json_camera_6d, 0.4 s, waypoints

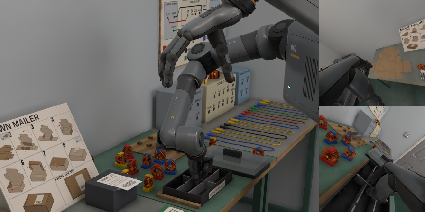R 126 239 1601, 3 93 36, 43 -34 84, 1, tips 17 37 123, 24 55 125, 6 53 124, -14 43 56. L 70 -54 888, -1 96 27, 99 -2 14, 96, tips 17 13 122, 29 -106 123, 6 -107 125, -18 -107 121. Base. Camera 687, 1 -96 -27
{"right": {"position": [0.126, 0.239, 1.601], "rotation": [-0.904, -0.130, 0.407, 0.426, -0.338, 0.839], "gripper": 0.001, "thumb": [0.017, 0.037, 0.123], "index": [0.024, 0.055, 0.125], "middle": [0.006, 0.053, 0.124], "ring": [-0.014, 0.043, 0.056]}, "left": {"position": [0.070, -0.054, 0.888], "rotation": [-0.143, -0.266, 0.953, 0.990, -0.025, 0.142], "gripper": 0.096, "thumb": [0.017, 0.013, 0.122], "index": [0.029, -0.106, 0.123], "middle": [0.006, -0.107, 0.125], "ring": [-0.018, -0.107, 0.121]}, "base": [0.000, 0.000, 0.000]}

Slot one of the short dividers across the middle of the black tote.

{"right": {"position": [0.123, 0.194, 1.605], "rotation": [-0.929, -0.114, 0.353, 0.370, -0.345, 0.862], "gripper": 0.023, "thumb": [0.017, 0.027, 0.123], "index": [0.025, 0.066, 0.125], "middle": [0.006, 0.066, 0.124], "ring": [-0.014, 0.040, 0.064]}, "left": {"position": [0.070, -0.054, 0.888], "rotation": [-0.143, -0.266, 0.953, 0.990, -0.025, 0.142], "gripper": 0.096, "thumb": [0.017, 0.013, 0.122], "index": [0.029, -0.106, 0.123], "middle": [0.006, -0.107, 0.125], "ring": [-0.018, -0.107, 0.121]}, "base": [0.000, 0.000, 0.000]}
